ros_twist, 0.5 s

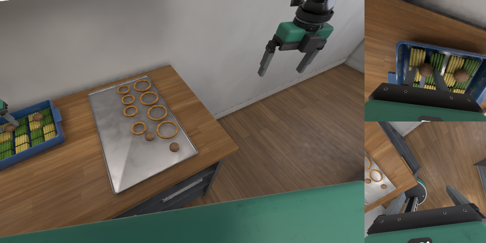R 489 -350 297, 0 0 -100, 0 -100 0, 110. L 607 635 43, 0 0 -100, 44 -90 0, 44. Base. Camera 129 -9 582, 60 -9 -80, -14 -99 0

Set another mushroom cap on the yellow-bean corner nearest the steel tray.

right_twist: {linear: {x: 0.000, y: 0.000, z: 0.000}, angular: {x: 0.00, y: 0.00, z: 0.00}}
right_gripper: {position: 0.110}
left_twist: {linear: {x: -0.031, y: -0.123, z: 0.097}, angular: {x: 0.01, y: 0.00, z: 0.00}}
left_gripper: {position: 0.053}
cmd_vel: {linear: {x: 0.000, y: 0.000}, angular: {z: 0.000}}
